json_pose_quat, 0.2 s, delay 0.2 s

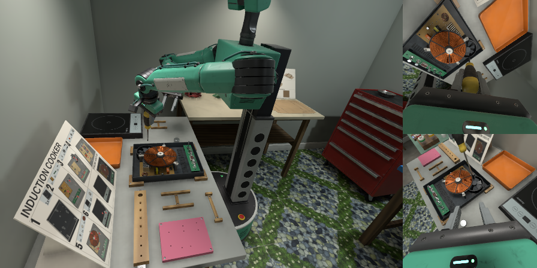R 428 17 199, 34 62 -71, 88 -48 0, 45. L 535 222 242, 1 -39 -92, 68 -68 29, 29. Base. Camera 562 1035 661, -27 -82 -50, -96 24 12
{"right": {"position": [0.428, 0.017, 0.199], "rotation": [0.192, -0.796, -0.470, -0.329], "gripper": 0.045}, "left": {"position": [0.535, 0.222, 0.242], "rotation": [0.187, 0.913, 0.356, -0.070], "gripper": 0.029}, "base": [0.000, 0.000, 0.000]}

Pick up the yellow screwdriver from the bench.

{"right": {"position": [0.428, 0.016, 0.198], "rotation": [0.192, -0.797, -0.469, -0.329]}, "left": {"position": [0.553, 0.216, 0.242], "rotation": [0.086, 0.820, 0.564, -0.058], "gripper": 0.000}}
